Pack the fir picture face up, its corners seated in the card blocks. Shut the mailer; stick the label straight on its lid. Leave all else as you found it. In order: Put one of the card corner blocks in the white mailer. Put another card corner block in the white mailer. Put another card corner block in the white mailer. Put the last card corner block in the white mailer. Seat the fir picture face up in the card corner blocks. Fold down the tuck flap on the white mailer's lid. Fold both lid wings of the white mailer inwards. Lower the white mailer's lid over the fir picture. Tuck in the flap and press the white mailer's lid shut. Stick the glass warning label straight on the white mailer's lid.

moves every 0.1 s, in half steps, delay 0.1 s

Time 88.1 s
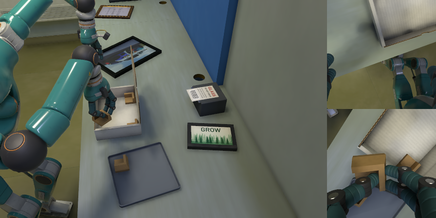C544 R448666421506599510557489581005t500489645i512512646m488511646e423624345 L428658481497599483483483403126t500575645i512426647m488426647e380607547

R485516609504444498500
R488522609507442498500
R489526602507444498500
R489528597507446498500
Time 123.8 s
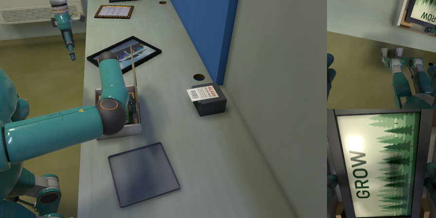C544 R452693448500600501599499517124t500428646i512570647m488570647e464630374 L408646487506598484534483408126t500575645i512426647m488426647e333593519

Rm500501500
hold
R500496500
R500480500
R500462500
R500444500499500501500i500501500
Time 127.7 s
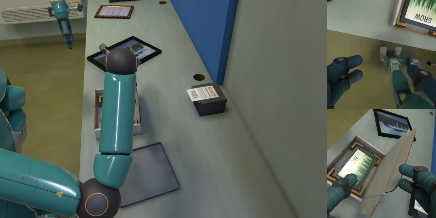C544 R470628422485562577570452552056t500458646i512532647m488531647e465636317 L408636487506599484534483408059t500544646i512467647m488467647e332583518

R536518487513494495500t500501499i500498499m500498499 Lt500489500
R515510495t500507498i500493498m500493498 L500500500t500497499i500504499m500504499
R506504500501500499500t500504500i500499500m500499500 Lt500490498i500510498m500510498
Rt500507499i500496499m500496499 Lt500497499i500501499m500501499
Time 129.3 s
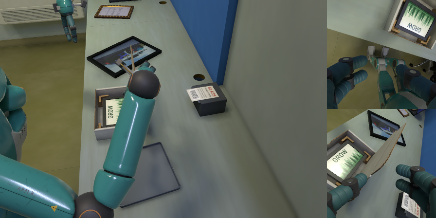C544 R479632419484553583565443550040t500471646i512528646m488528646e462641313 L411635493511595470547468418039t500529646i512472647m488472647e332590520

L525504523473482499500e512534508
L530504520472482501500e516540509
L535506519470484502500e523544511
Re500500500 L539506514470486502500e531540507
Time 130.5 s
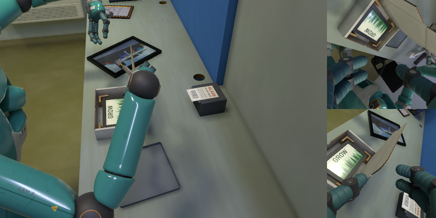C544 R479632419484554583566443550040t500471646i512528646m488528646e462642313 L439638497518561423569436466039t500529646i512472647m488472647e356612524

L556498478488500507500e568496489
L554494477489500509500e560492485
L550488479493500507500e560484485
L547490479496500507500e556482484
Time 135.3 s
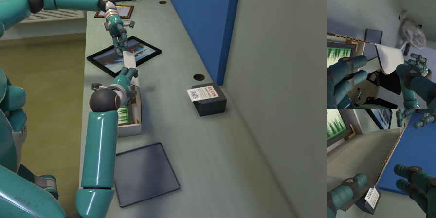C544 R473639422515544589514410542039t500471646i512526647m488528646e455649304 L462638480535543417527410465040t500529646i512472646m488472646e367610522

R490480461500500503500 L483480536
R497490480 L492490520
R500498494500500500500 L497498506
hold
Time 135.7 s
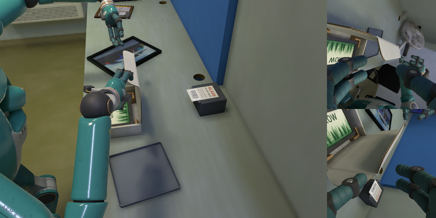C544 R471635413514544588517411542040t500471646i512528647m488528646e454645296 L458633488535544417529411465040t500529646i512472646m488472646e364606523

hold
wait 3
R501500501
hold
hold
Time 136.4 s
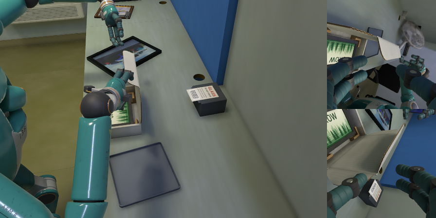C544 R471635413515544588516411542040t500471646i512528647m488528646e454645296 L458634489535543417529411465040t500529646i512472646m488472646e364606523

hold
R501502499498496493500t500506500i500495500m500495500 L501502501504502496500t500495500i500505500m500505500
R503504497495488485500 L503504503511508488500
R507508496491478472500t500506500i500495500 L504506504519514477500t500495500
R508512494486470462500t500504500i500495500m500495500 L506508505524520468500t500495500i500505500m500504500
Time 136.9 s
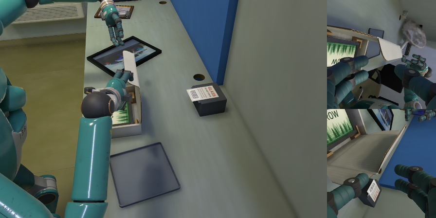C544 R471635413514545588512411543036t500473646i512526647m488526646e454644296 L458634489535544418526411463036t500527646i512474646m488474646e364606523

R511514491486464454500t500504499i500497500m500498500 L506512505530526462500t500497499i500502500m500502500
R512514493486460451500t500510497i500493498m500493498 L504512507533530459500t500489497i500508498m500508498
R514514491486458448500t500503499i500498499m500499499 L504512507534532458500t500497499i500502499m500502499
R512516490487456447500t500499500i500499500m500499500 L507512507534534458500t500491497i500507498m500506498
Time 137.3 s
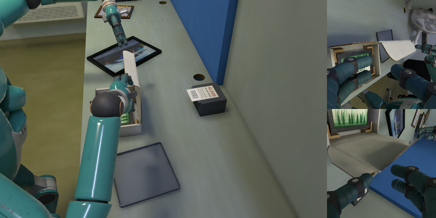C544 R473638412507550586469419550023t500480645i512520646m488521646e456638293 L459636490534553422492419441024t500521645i512479646m488479646e366607523

R511516491488454448500i500502501 L507514507534536461500t500504501i500498501m500498501
R511516491490454449500t500497501 L507512507533536462500t500504502
R512514493491454451500 L507512507533536462500
R512514493491452451500 L507512507533538462500m500499501e508498497
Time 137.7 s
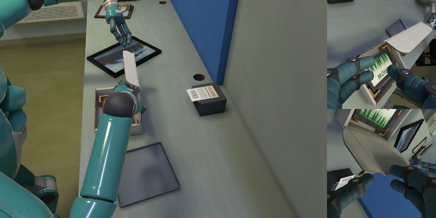C544 R476641410500556583427444538023t500480645i512520646m488520646e457634293 L460640492532563429454444431019t500518644i512482646m488481646e368608522

R512516493494452451500 L506512508531540464500e508496497
R512516490496452452500 L506512508531540466500
R511516491494454456500 L506514505529540469500
R511510494496458461500 L504510504526536472500
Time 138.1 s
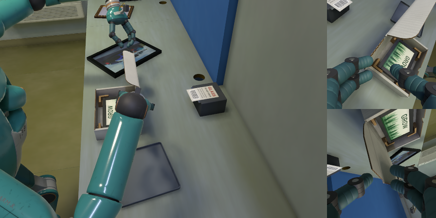C544 R478645408492561579403476509024t500479645i512520646m488520646e458634295 L462643494530571436424477439023t500521646i512480646m488480647e371608522

R507510496499468472500 L504508504519526480500
R503506497501480482500 L503504503512516487500
R501502499500490492500 L501502501505508494500
hold
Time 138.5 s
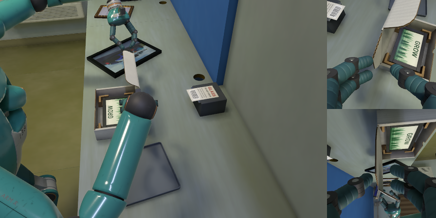C544 R480647407488564576401499485024t500479645i512520646m488520646e459634296 L463644495529575441411499455023t500521646i512480646m488480647e372609521

R500500500499500499500
hold
hold
R503506508500500503500 L505506494
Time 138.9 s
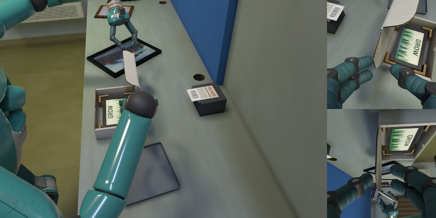C544 R480647406488565575401500484024t500479645i512520646m488520646e459633297 L463644495529576441410500456023t500521646i512480646m488480647e372609521

R506512520 L511516488500502503500
R508522532500498506500 L518528481500504506500
R507528542499498507500 L523534475499504507500
R503530541 L520536472
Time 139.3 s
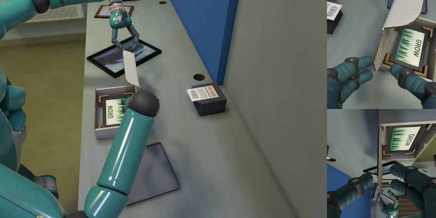C544 R481650410486564575401498483024t500479645i512520646m488520646e460635301 L465648493526576441410498457023t500521646i512480646m488480647e376611520

R497526535500500503500 L513534474500500503500
R495522526 L508526480
R498514517 L505518486
R500506508
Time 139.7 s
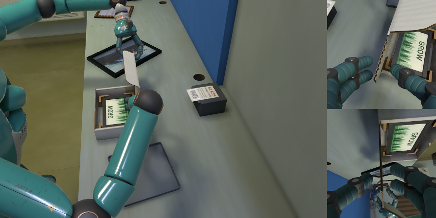C544 R481655418483564575402495482024t500479645i512520646m488520646e462639308 L468655487524577440409495458023t500521646i512480646m488480647e380615518

hold
hold
R499500499 L500500500
Rt500504500i500496500m500497500 Lt500495500i500503500m500504500
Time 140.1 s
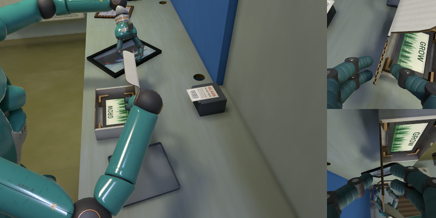C544 R481656419483564575402495482024t500479645i512520646m488520646e462639309 L469656486524577440409495458023t500521646i512480646m488480647e380615518

Ri500495500m500496500 Li500504500m500505500
Rt500505500 Lt500494500i500504500m500505500
Rt500504500i500495500m500496500 Lt500494500i500504500m500505500
Rt500504500i500495500m500496500 Lt500495500i500504500m500505500
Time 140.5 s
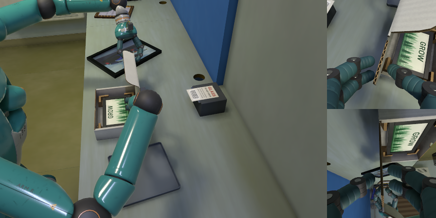C544 R480656419483564575402495482017t500483645i512516647m488517646e462639309 L469656486524577440409495458015t500516646i512483646m488484647e380615518

Rt500504500i500495500m500496500 Lt500495500i500504500m500505500
Rt500504500i500495500m500496500 Lt500495500i500504500m500505500
Rt500504500i500495500m500496500 Lt500495500i500504500m500506500
Rt500504500i500499500m500496500 Lt500497500i500504501m500501500
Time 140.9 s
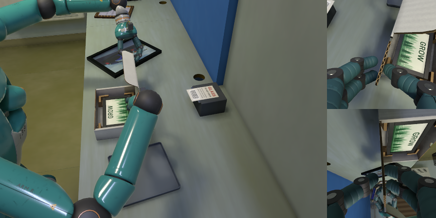C544 R480656419483564575402495482007t500488645i512511647m488513646e462639309 L469656486524577440409495458005t500510646i512487646m488489647e380615518

Rt500504500m500496500 Lt500500499i500504500
Rt500504500m500496500 Li500505500
Rt500502500m500496500 Lt500497499i500501499m500503499
Rt500504498i500495498m500497498 Lt500488495i500506497m500510496
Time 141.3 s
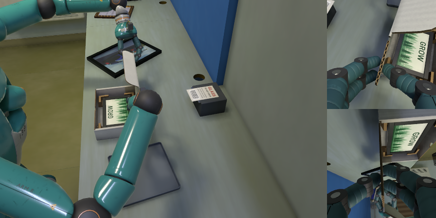C544 R480656419483564575402495482001t500491646i512510647m488510647e462639309 L469656486524577440409495458002t500510646i512492647m488488647e380615518

Rt500513493i500488495m500490495 Lt500480491i500512494m500517493
Rt500521488i500482492m500484492 Lt500476486i500517491m500521490
Rt500522487i500482492m500483492 Lm500521490
R500500500500502500500m500483492 Lt500478487
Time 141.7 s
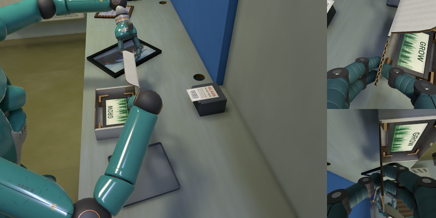C544 R480656419483564575402495482000t500493645i512508646m488508646e462639309 L469656486524577440409495458000t500506645i512494646m488490647e380615518

R497500500499512499500i500483492 L497498500500494500500
R493500499499526499500 L496498499500490500500
R486500500497542500500 L490498496500482500500
R482500499497556500500 L489498495500476500500
